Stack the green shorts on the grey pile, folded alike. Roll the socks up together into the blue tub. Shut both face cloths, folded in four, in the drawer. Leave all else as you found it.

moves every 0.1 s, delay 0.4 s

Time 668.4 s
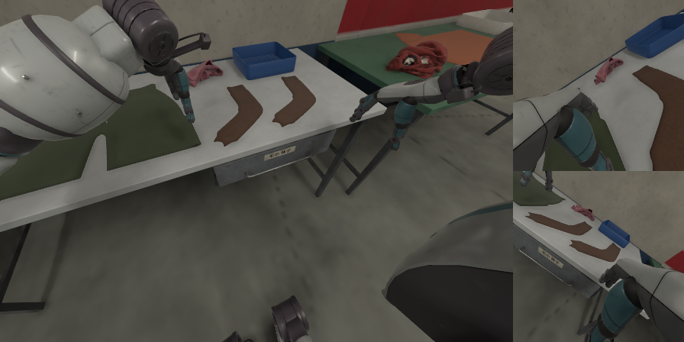C554 R586588347500600500455500590119t521486652i530630654m506630655e642458252 L443581370500600499544499410119t522514652i530370654m506370654e374559269 E473553

hold
E509497
E533488
E566476
E599464
E624455
E634451
E629453
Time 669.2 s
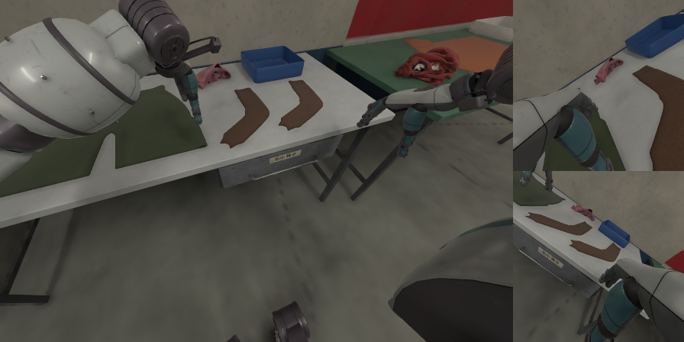C552 R594588341500600500462500592119t521486652i530630654m506630655e644458242 L453582373500600499538500407119t522514652i530370654m506370654e377559278 E477552

E608461
E575473
hold
hold
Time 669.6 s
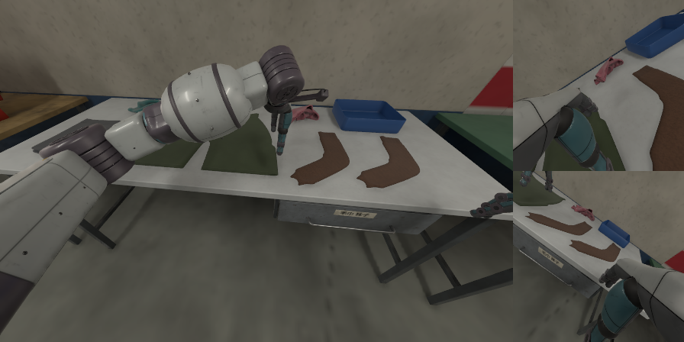C541 R637593278500600500512500599119t521486652i530630654m506630655e632462168 L530586376500600500488500401119t522514652i530370654m506370654e416564329 E507541

hold
hold
hold
hold
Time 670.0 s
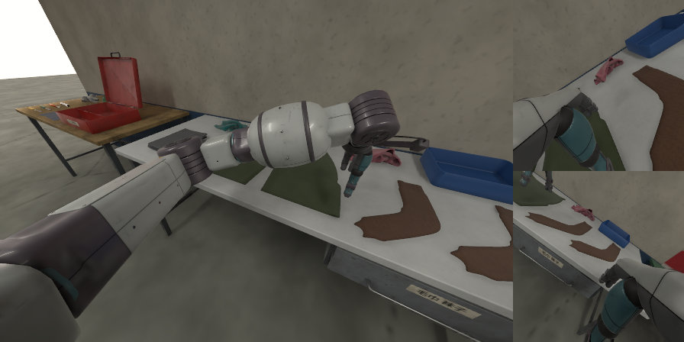C535 R646595233500600500542500591119t521486652i530630654m506630655e607465130 L573589358500600500458500409119t522514652i530370654m506370654e451566349 E525535

hold
R500499500 L500499500
R500495500e500496499 L500495500e503505497
R500490500e500492498 L500489500e505508494
R500485500e501487497 L500484499e506504493
R500482499e501484497 L500481499e505498492
R500478500e499480498 L500477500501500500500e505493492
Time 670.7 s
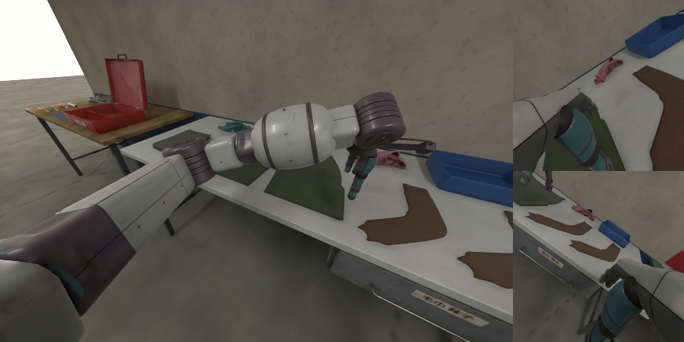C535 R646595230500600500543500590119t521486652i530630654m506630655e605465128 L576588357500600500456500410119t522514652i530370654m506370654e454566350 E526534

R500474500e496476500 L500474500e506491493
R500474500e496478498 L500475501e506490493
R500478500501500500500e499482496 L500478501e504488494
R500481500e501485495 L500481500e503487495
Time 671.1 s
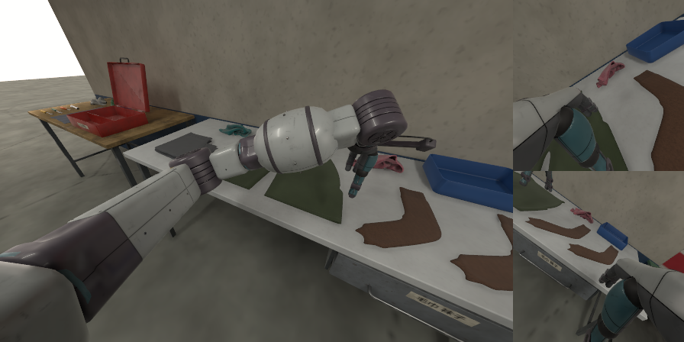C535 R647595232500600500543500590119t521486652i530630654m506630655e606467128 L577588358500600500456500410119t522514652i530370654m506370654e457574349 E526534

R500480500e501485495 L501479499e503486495
R500480500e502485494 L500480500e503486495
R500479501e502485494 L500479500e502485495
R500478501e501485494 L500478500e503485495
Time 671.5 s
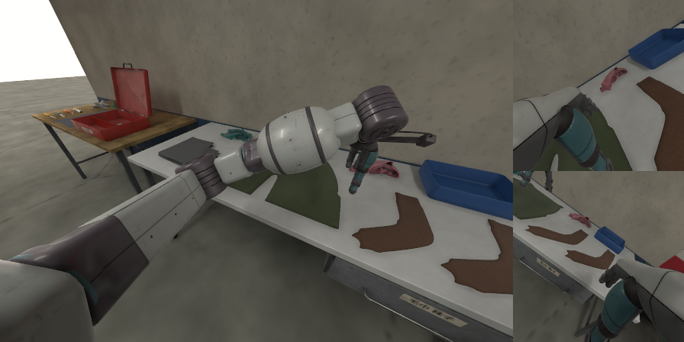C535 R648593234500600501543499590119t521486652i530630654m506630655e606467129 L578586361500600500456500410119t522514652i530370654m506370654e460579348 E526534

R500479500e501485494 L500479500e503485495
R500480499e502485494 L500480501e502485495
R500479500e502484494 L500479500e502484495
R501477500e501484494 L500477500e502483495
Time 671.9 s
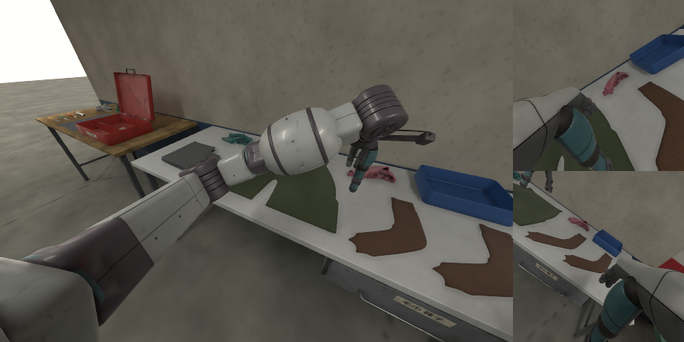C535 R648593236500600501543499590119t521486652i530630654m506630655e607469129 L579586362500600500456500410119t522514652i530370654m506370654e462582348 E526534

R501479500e502485494 L500478500501500500500e502483495
R500480500e503486494 L500480500e501484495
R500480500e503486494 L500479500e501483494
R500479500e503485493 L500479500e501483494
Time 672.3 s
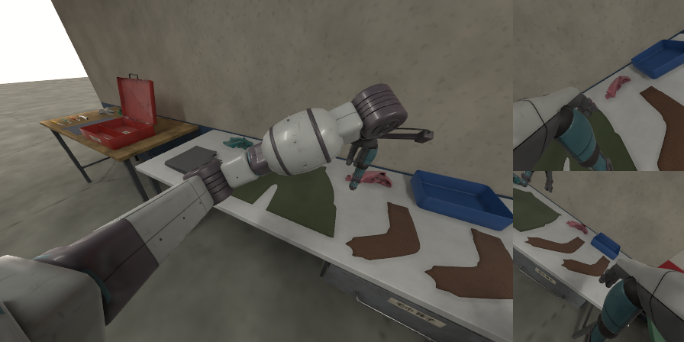C535 R649593238500600501543499590119t521486652i530630654m506630655e608471128 L579586364500600500456500410119t522514652i530370654m506370654e464583347 E526534

R500479500e504486493 L500478500e501482493
R499478500e504486492 L500479500e501482492
R500479500e505486492 L500478500e501481492
R500479500e505487492 L500479499e501482491
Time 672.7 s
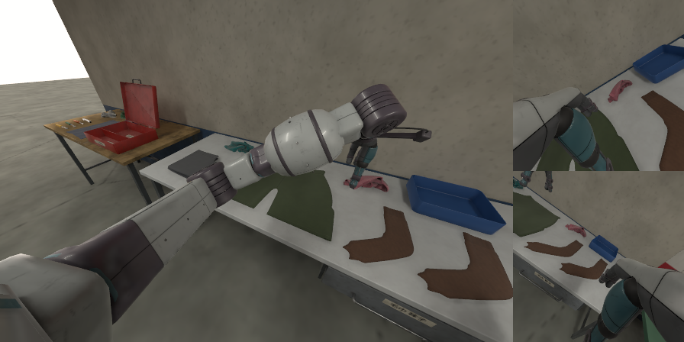C535 R651594240500600501543499590119t521486652i530630654m506630655e611475128 L581586367500600501456501410119t522514652i530370654m506370654e467586348 E526534

R500481500e506489492 L500481499e501483490
R500482500e507490491 L500482500e501484488
R500484500e510493491 L500486501e500485487
R500489500e512497491 L500491500e499487486
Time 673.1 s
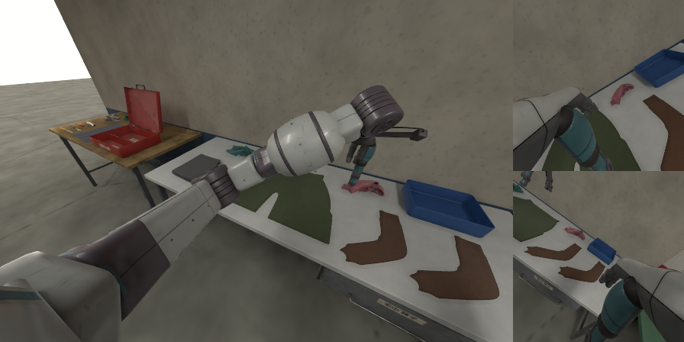C535 R653595244500600501543499590119t521486652i530630654m506630655e614480129 L583587371500600501456501410119t522514652i530370654m506370654e469589348 E526534

R500495500499500500500e510500494 L500498500499500500500e501496487
R500500500 L501503500e504506491
L501505500
hold
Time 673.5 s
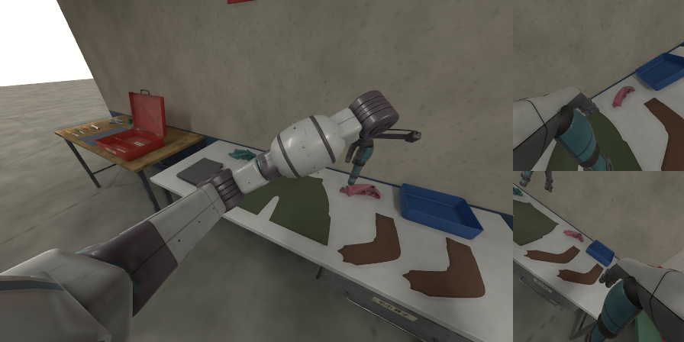C535 R655599250500600501543499590119t521486652i530630654m506630655e620487131 L585591377500600501456501410119t522514652i530370654m506370654e472593349 E526534

L499494501
hold
hold
B501502500
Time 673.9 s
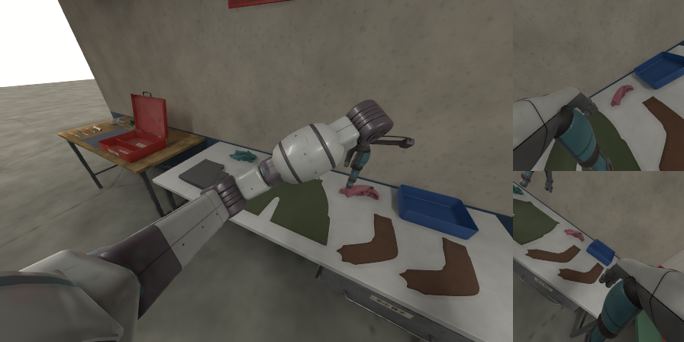C535 R656602252500600500543500590119t521486652i530630654m506630655e624491131 L586596378500600499456499410119t522514652i530370654m506370654e473597347 E526534

B502505500
B503509499
B504513499
B506517498
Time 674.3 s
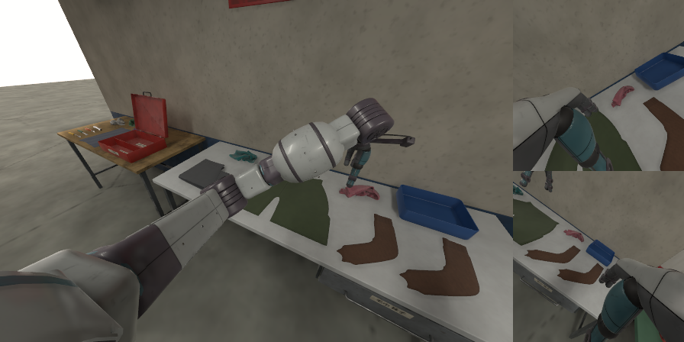C535 R656602252500600500543500590119t521486652i530630654m506630655e624490132 L586595379500600500456500410119t522514652i530370654m506370654e474597347 E526534

B507520498
B509523498
R500500501 B510526498
B511529497
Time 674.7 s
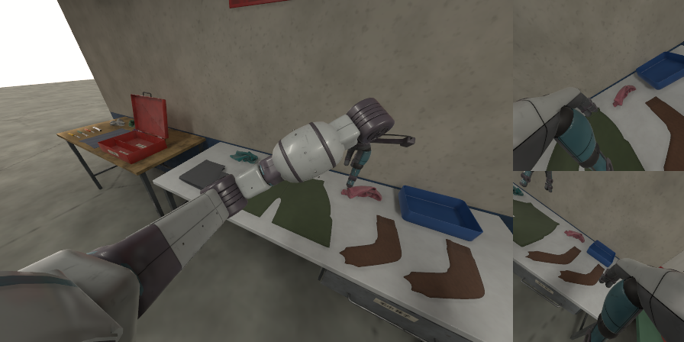C535 R656602252500600500543500590119t521486652i530630654m506630655e624490131 L586595379500600500456500410119t522514652i530370654m506370654e474597347 E526534

B511532497
B512534497
B513535497
B513537497
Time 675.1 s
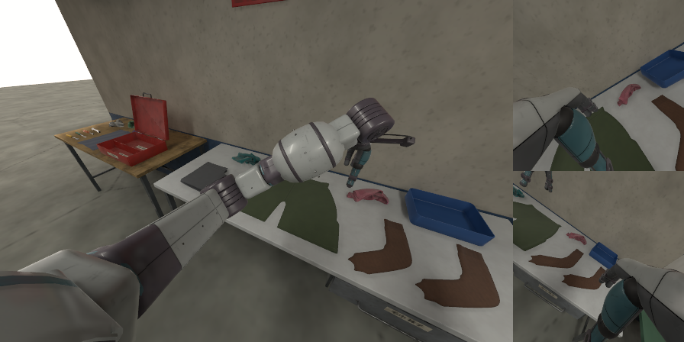C535 R656602252500600500543500590119t521486652i530630654m506630655e624490132 L586595379500600500456500410119t522514652i530370654m506370654e474597348 E526534

B513538497
B514539496
B515539496
B514539496
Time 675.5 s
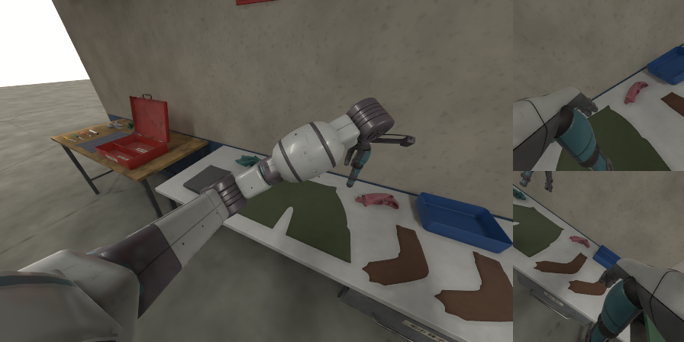C535 R656602252500600500543500590119t521486652i530630654m506630655e626490130 L586595379500600500456500410119t522514652i530370654m506370654e475597346 E526534

B514538497
B513537497
B513536497
B512534497
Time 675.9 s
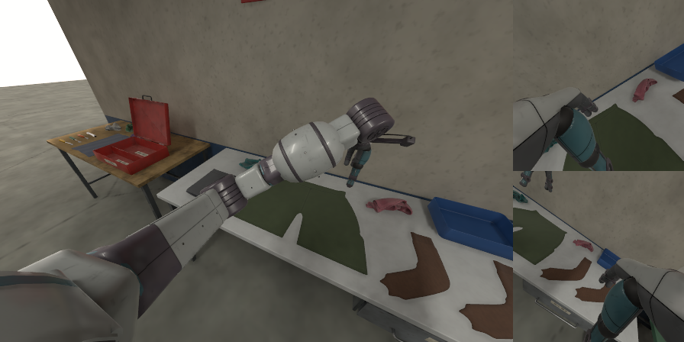C535 R656602252500600500543500590119t521486652i530630654m506630655e626490130 L586595379500600500456500410119t522514652i530370654m506370654e475597346 E526534

B512532497
B511530497
B510527497
B509524498
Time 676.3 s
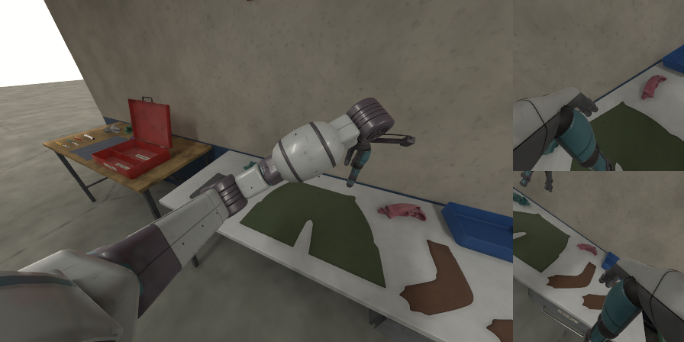C535 R656602252500600500543500590119t521486652i530630654m506630655e626490130 L586595379500600500456500410119t522514652i530370654m506370654e475597346 E526534

B507521498
B506518499
B505514499
B504510499
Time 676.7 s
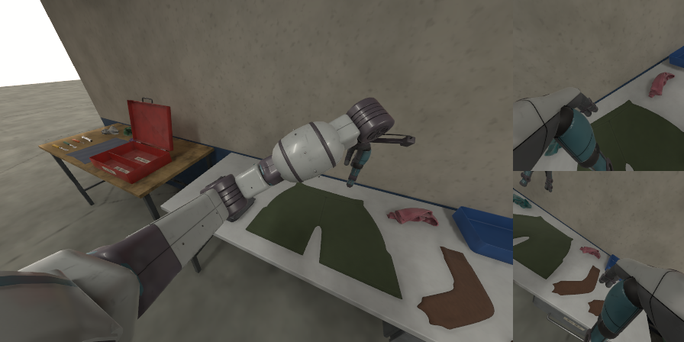C535 R656602252500600500543500590119t521486652i530630654m506630655e625490130 L586595378500600500456500410119t522514652i530370654m506370654e475596346 E526534

B502506499
hold
hold
hold
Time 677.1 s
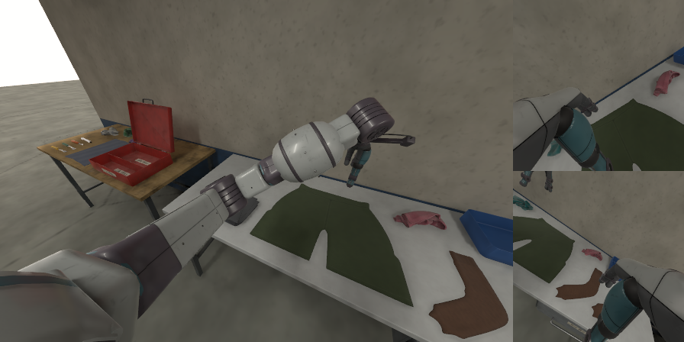C535 R656601252500600500543500590119t521486652i530630654m506630655e625490131 L586595378500600500456500410119t522514652i530370654m506370654e475596347 E526534

hold
hold
hold
Le496493504
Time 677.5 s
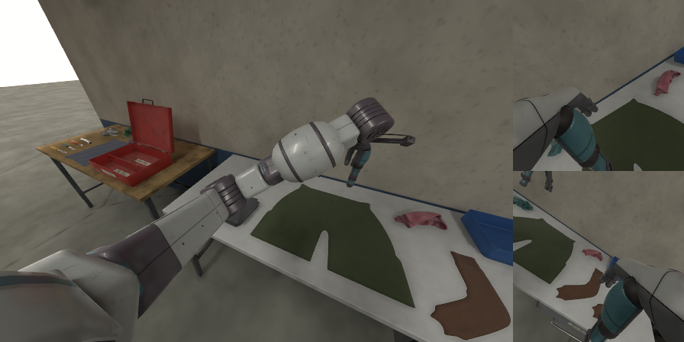C535 R656602252500600500543500590119t521486652i530630654m506630655e624490131 L586595379500600500456500410119t522514652i530370654m506370654e474597347 E526534

Le488480511
Le483471515
Le483467515
L500500500e484466513
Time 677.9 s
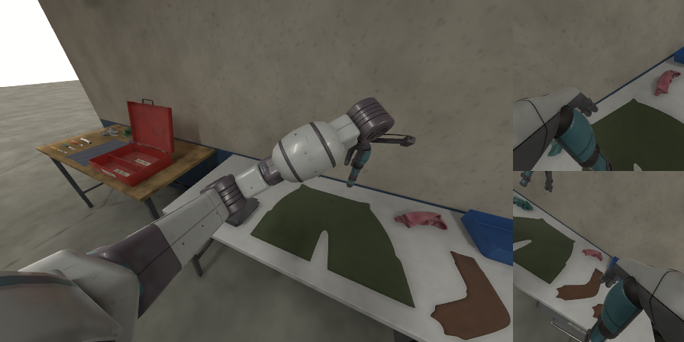C535 R656602252500600500543500590119t521486652i530630654m506630655e624490131 L586595378500600500456500410119t522514652i530370654m506370654e474596347 E526534

Le485465512
Le486464511
Le487464509
Le488463508
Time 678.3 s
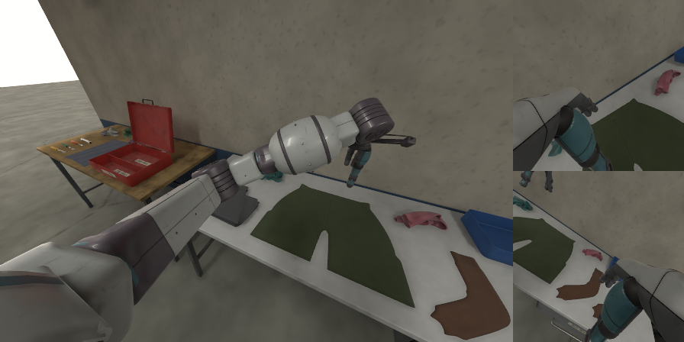C535 R656602252500600500543500590119t521486652i530630654m506630655e624490131 L586595379500600500456500410119t522514652i530370654m506370654e468586353 E526534

Le490462506
L499501499e491463505
Le492461503
Le495462501
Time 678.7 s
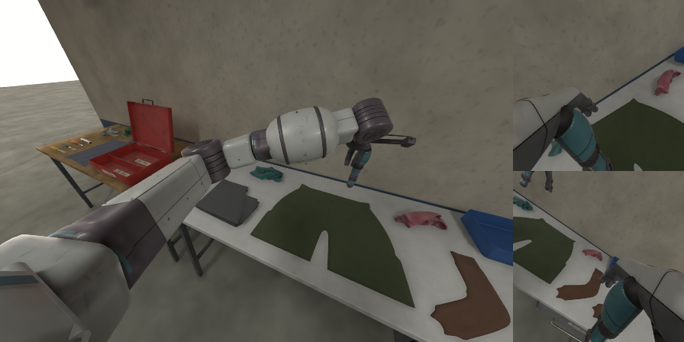C535 R656602252500600500543500590119t521486652i530630654m506630655e624490131 L586595379500600500456500410119t522514652i530370654m506370654e462570357 E526534

Le496461500
Le497461499
Le499461497
Le500460495
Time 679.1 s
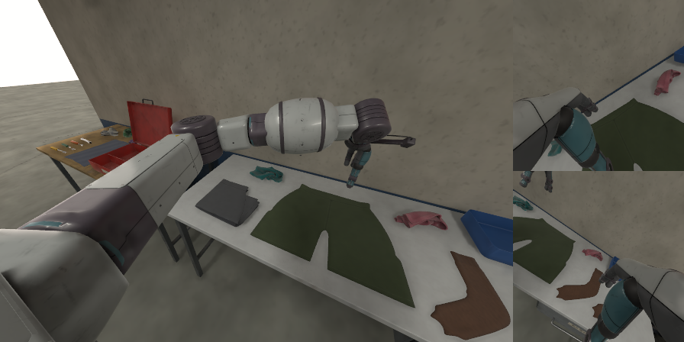C535 R656602252500600500543500590119t521486652i530630654m506630655e624490131 L586596378500600500456500410119t522514652i530370654m506370654e459554359 E526534

Le502461494
L500501499499500500500e504463493
Le504462491
Le508459488
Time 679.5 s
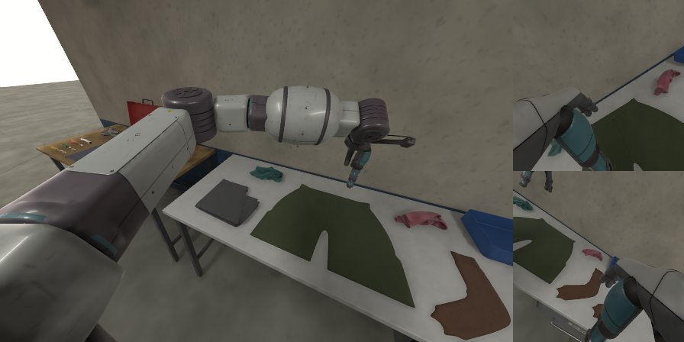C535 R656602252500600500543500590119t521486652i530630654m506630655e624490131 L586595378500600500456500410119t522514652i530370654m506370654e458537359 E526534

Le508461487
Le510463486
Le511465485
Le508472487
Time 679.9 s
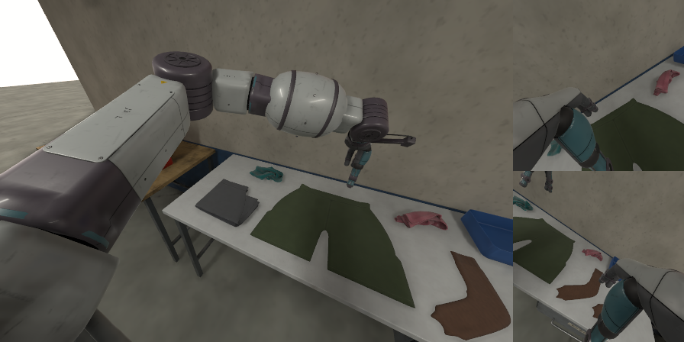C535 R656601252500600500543500590119t521486652i530630654m506630655e624490131 L586595378500600500456500410119t522514652i530370654m506370654e459520355 E526534

hold
hold
hold
hold
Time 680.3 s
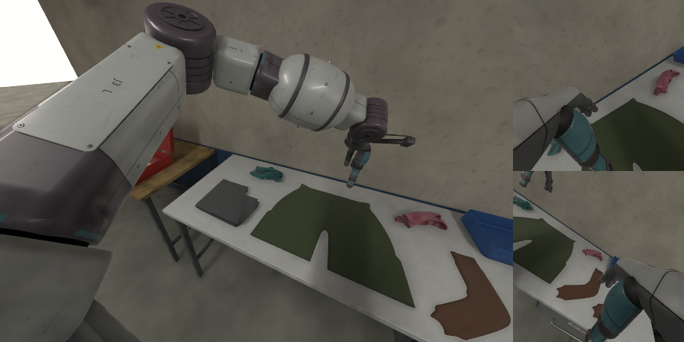C535 R656602252500600500543500590119t521486652i530630654m506630655e624490131 L586595378500600500456500410119t522514652i530370654m506370654e463504350 E526534

L500500500
E495507
E481525
E467543
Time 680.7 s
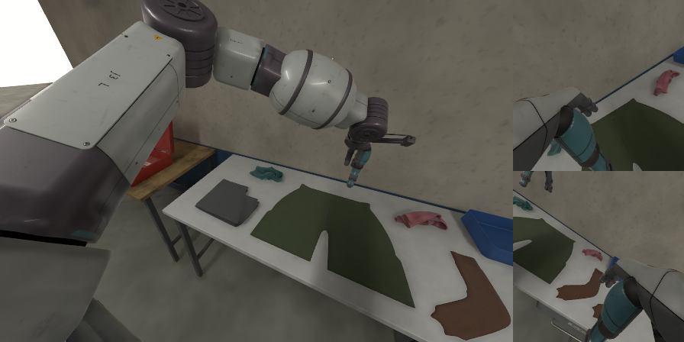C535 R656601252500600500543500590119t521486652i530630654m506630655e624490131 L586595378500600500456500410119t522514652i530370654m506370654e465501348 E526534

E464548
hold
hold
hold
hold
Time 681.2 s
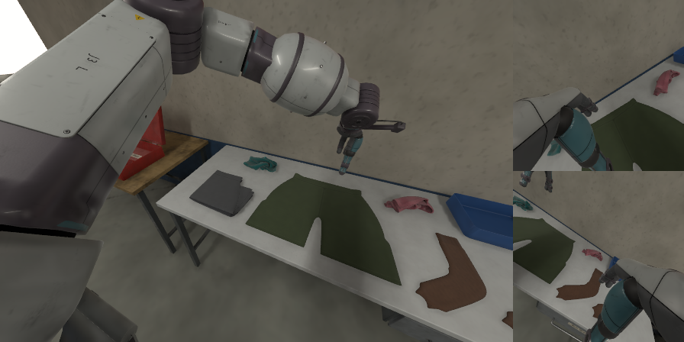C539 R654600261500600500538500593119t521486652i530630654m506630655e629488139 L577593384500600500462500408119t522514652i530370654m506370654e457499346 E522539

hold
hold
hold
B501499501
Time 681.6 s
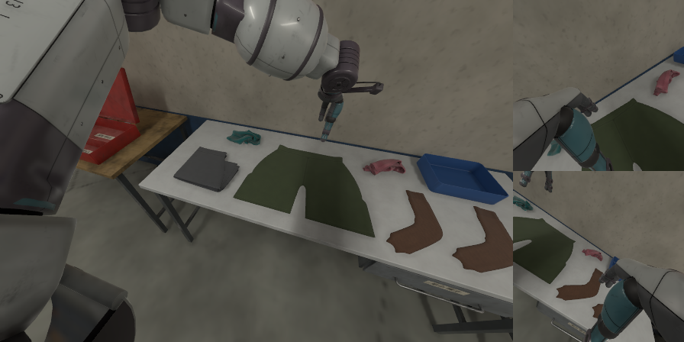C546 R651597275500600500530500595119t521486652i530630654m506630655e636486151 L563591390500600500470500405119t522514652i530370654m506370654e447497343 E517546

B509496505
B521491512
B534485520
B545481527
B553478531
B557476533
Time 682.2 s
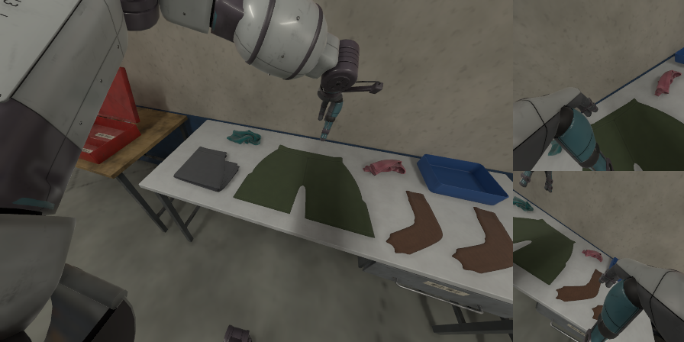C546 R651596276500600501530499595119t521486652i530630654m506630655e636486152 L564590391500600500470500405119t522514652i530370654m506370654e448497344 E517546

B556476533
B553478531
B546481527
B536485522
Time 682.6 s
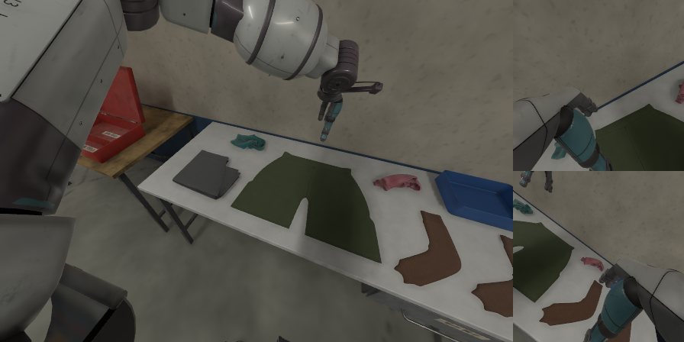C546 R651597275500600500530500595119t521486652i530630654m506630655e633486147 L563591390500600500470500405119t522514652i530370654m506370654e446497341 E517546

B524490515
B511496507
hold
hold
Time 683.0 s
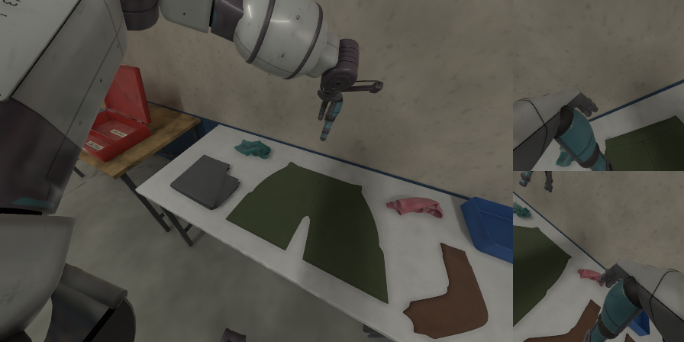C546 R651597275500600500530500595119t521486652i530630654m506630655e634485148 L563591390500600500470500405119t522514652i530370654m506370654e446496341 E517546

hold
hold
hold
hold
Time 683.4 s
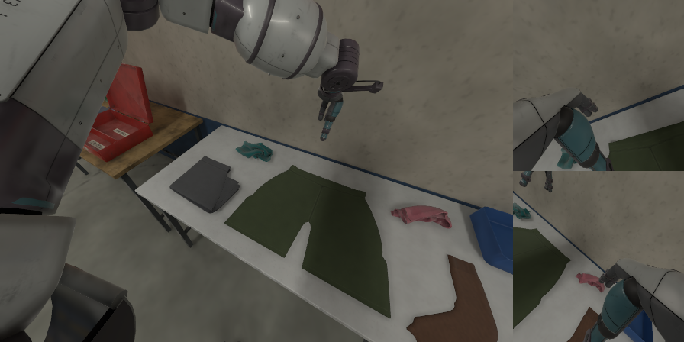C546 R651597275500600500530500595119t521486652i530630654m506630655e636485151 L563591390500600499470499405119t522514652i530370654m506370654e447497342 E517546

hold
hold
hold
E499500
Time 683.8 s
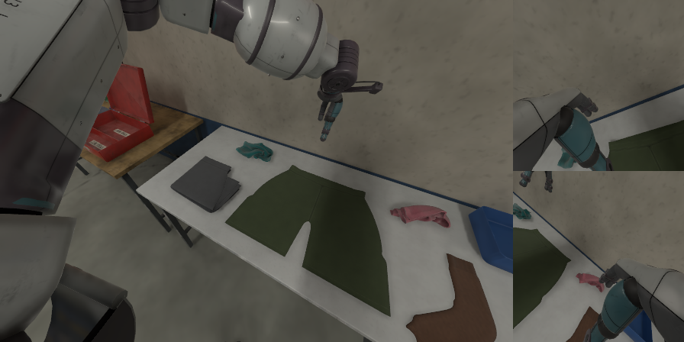C546 R651597275500600500530500595119t521486652i530630654m506630655e636486151 L563591390500600500470500405119t522514652i530370654m506370654e447497342 E517546

E486506
E460515
E432526
E417531
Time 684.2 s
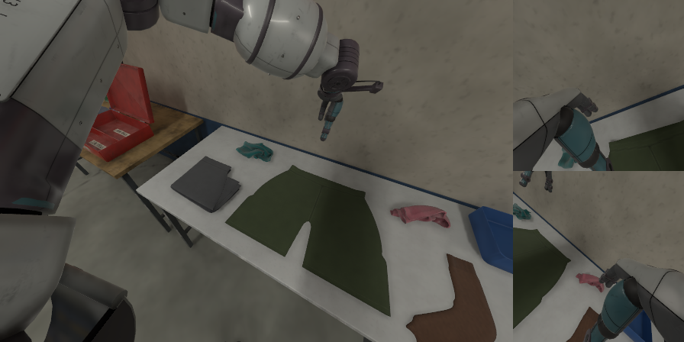C546 R651597276500600500530500595119t521486652i530630654m506630655e637486152 L563590391500600500470500405119t522514652i530370654m506370654e448497343 E517546

E424528
E450519
hold
hold
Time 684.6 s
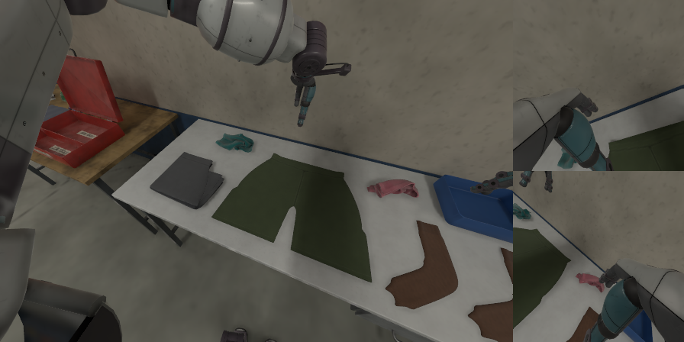C550 R640596302500600500512500599119t521486652i530630654m506630655e648484177 L534589400500600500487500401119t522514652i530370654m506370654e428495332 E507550

hold
hold
hold
hold
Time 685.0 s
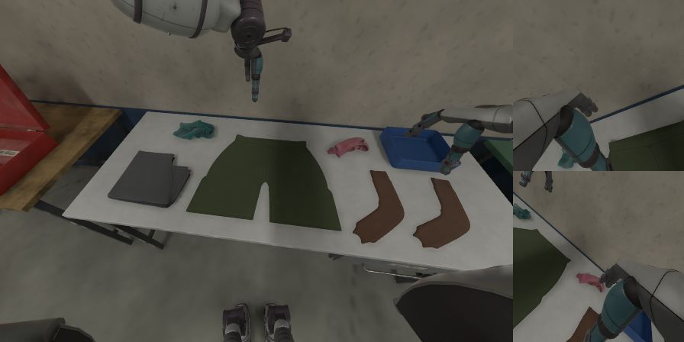C554 R621594332500600500491500600119t521486652i530630654m506630655e655482212 L496587404500600500509500400119t522514652i530370654m506370654e407493316 E495554

hold
Re504508496
Re508515494
Re509517493
Re508517493
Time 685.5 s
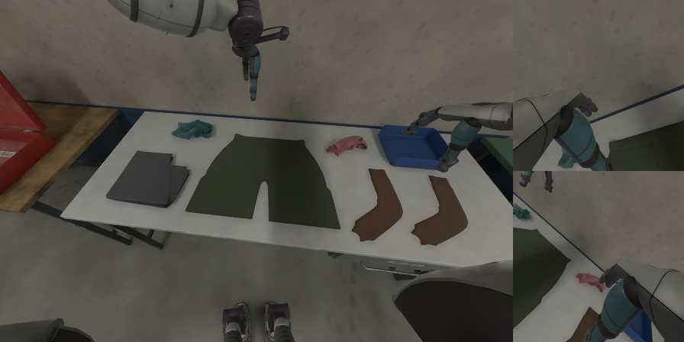C555 R620594332500600500490500600119t521486652i530630654m506630655e655482213 L495587404500600500509500400119t522514652i530370654m506370654e407493315 E494554

R498501501t500502501i500498501m500498500e507517497 L499501498500501500500t500498501i500502501m500502500
R490500507500498500500t500505501i500494501m500494500e507515505 L495501494500503500500t500495501i500506501m500506500
R483499512500497500500t500508501i500492501m500491500 L490500491500504500500t500492501i500508501m500509500
R479500514500496500500t500510501i500491500m500490500 L487501489500505500500t500490501i500509500m500511500
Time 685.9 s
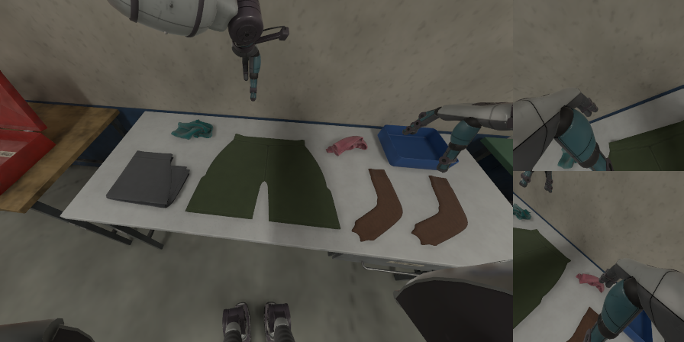C555 R620594332500600500490500600119t521486652i530630654m506630655e658487210 L495587405500600500509500400119t522514652i530370654m506370654e407493315 E494554

R479501514500496500500t500511500i500491500m500489500 L488502488500506500500t500489500i500509500m500511500
R479501514500496500500t500511500i500490500m500489500 L489502488500506500500t499489500i500510500m500511500
R479501515500495500500t500511500i500490500m500489500 L489503487499506500500t499490500i500510500m500510500
R478502515500495500500t500510500i500489500m500489500 L488503487499507500500t500490500i500511500m500510500e482500490
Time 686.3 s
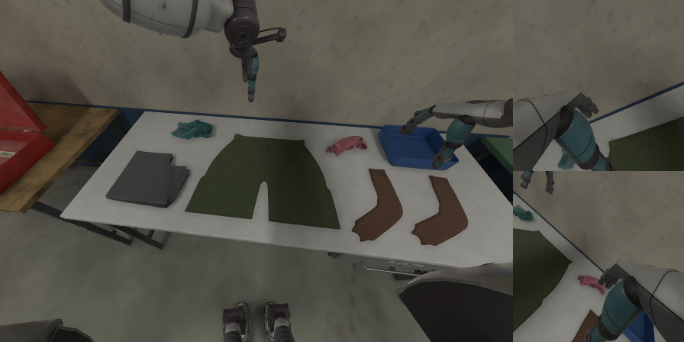C555 R617594335500600500488500599112t521492653i530623655m506624654e661494212 L493587402500600500506500400111t522508653i530377655m506376654e403493314 E494554

R476503516500495500500t500511500i500489500m500489500 L487504486500507500500t500489500i500511500m500511500e481500489
R475502517500495500500t500510500i500489500m500489500 L486503485500507499500t500490500i500511500m500511500e479502488
R473504518500494500500t500510500i500489500m500489500 L485507484499508499500t500491500i500511500m500511500e478504488
R472503520501494500500t500509500i500495500m500495500 L485505484500509500500t500491500i500505500m500505500
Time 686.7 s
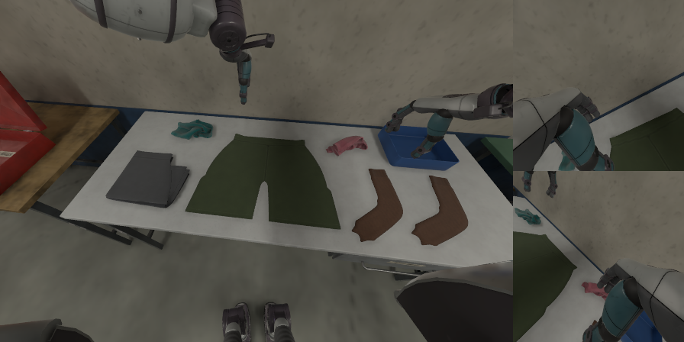C555 R608594341500600500481500598085t522506653i530610655m506610654e665501220 L488588397500600500497500400084t521495653i530390655m506390654e395494310 E494554

R471505519500494500500t500502500i500495500m500495500 L485507483500508500500t500493500i500505500m500505500
R472505519500494500500t500502500 L486505484500508500500t500498500
R472505518500494500500t500500499m500499500 L486506484499508500500i500502500m500501500
R470507520500493500500t500508499i500494499m500498499e489575538 L485508483499510500500t501493499i500506499m500503499
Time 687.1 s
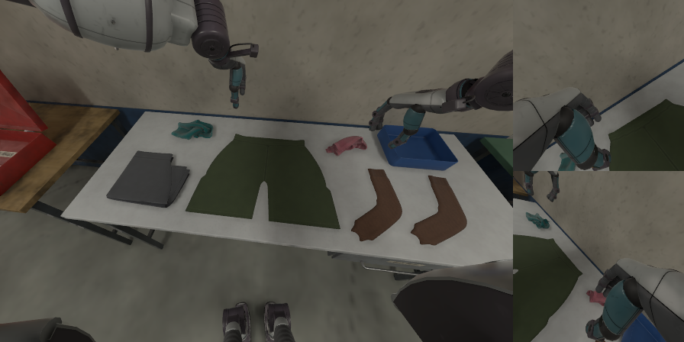C555 R599595348500600500475500597061t522517653i530598655m506598655e669517232 L483590392500600500487500401061t521484653i530402655m506402654e386494305 E494554

R467507522500493500500t500501500i500499500m500499500 L483509482500511500500t500498500i500501500m500501500
R463508524500492500500t500503500i500498500m500498500 L482511480500511499500i500499500e471517482
R461509524500491499500t500498500i500503500m500500501 L481512479499511499500e468524481
R460511524500491499500t500499500 L480515479499512500500
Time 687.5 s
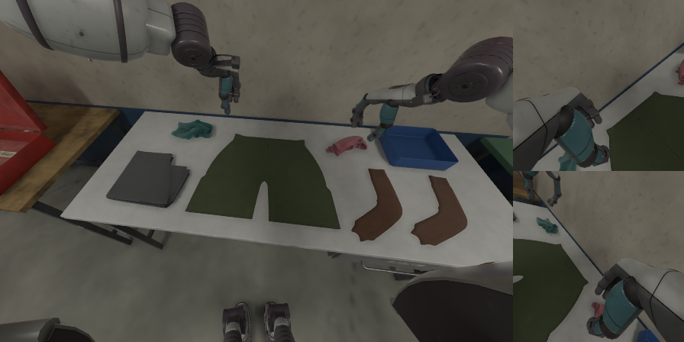C555 R585597357500600500465500594049t522522653i530591655m506592654e670548246 L476593384500600500473500404048t521477653i530408655m506408654e377497300 E494554

R461510525501491500500m500501500 L481515479500513500500
R461513525501491500500 L483515478500513500500
R461514524501491500500 L483517477499513500500e474525479
R461515524500490500500 L482518478499514500500e475528479
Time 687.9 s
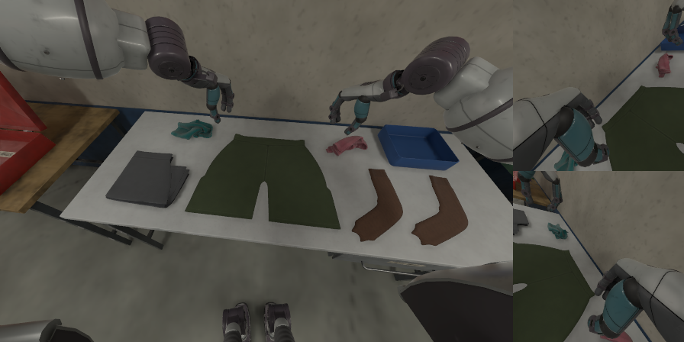C555 R570600366500600499454501589044t522526653i530589655m506590654e660574264 L468597375500600500458500409045t521475653i530409655m506409654e365503292 E494554

R460516525500490500500 L481520478499514500500e480520480
R460517525501490500500 L483520479500514499500e484513481
R461518524501490500500 L484521479499514499500e484519482
R463518523501490500500 L485521479499514500500e483528482
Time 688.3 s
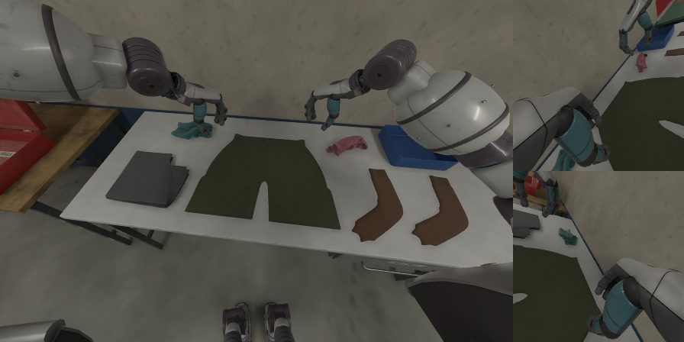C555 R553605377500600500443500582046t521525653i530591654m506591655e646588282 L460603365499600501441500419045t521475653i530409655m506409654e354511283 E494554

R463518522500490500500 L485522480500514500500
R463518522501491500500 L486522481500513500500
R464518521501491500500 L487521481500513500500
R467520519501491500500 L488522481499513500500
